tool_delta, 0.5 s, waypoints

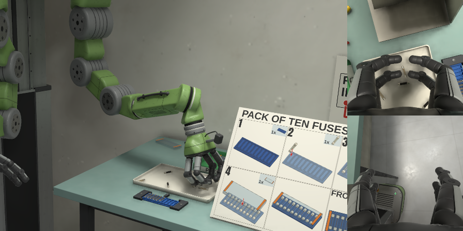R -416 534 1169, 54 82 -19, -51 13 -85, 126, tips 18 -74 147, 18 74 147, -18 74 147, -18 -74 147. L 124 563 1340, 28 92 -28, -71 0 -71, 12, tips 18 14 130, 18 -14 130, -18 -14 131, -18 14 131. Base. Camera 590, 1 26 97, 100 -4 0

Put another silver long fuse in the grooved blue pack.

R500500500 L493498517501500498501t500500500i500500500m500500500r500500500 B500500500
